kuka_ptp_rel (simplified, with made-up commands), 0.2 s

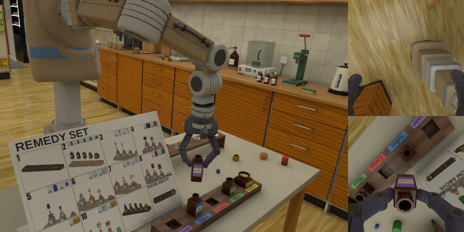R joints 97 82 -121 96 -66 -1 -47, 276 -548 156, 1 0 -100, -87 50 0, 26, tips 0 -23 145, 0 20 145. L joints -26 146 34 115 -59 40 -113, 344 322 418, 0 0 -100, 0 -100 0, 126, tips 0 75 146, 0 -74 147. Torso joints 687. Base. Camera -142 -1148 547, 45 83 -33, 89 -46 6

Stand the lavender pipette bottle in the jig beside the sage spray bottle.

R: PTP_REL {A1 0.34, A2 9.46, A3 0.69, A4 0.31, A5 -1.19, A6 -1.06, A7 -23.24}
R: GRIP(11.2)
L: PTP_REL {A1 -0.12, A2 0.06, A3 -0.05, A4 -0.19, A5 0.02, A6 0.02, A7 -0.12}
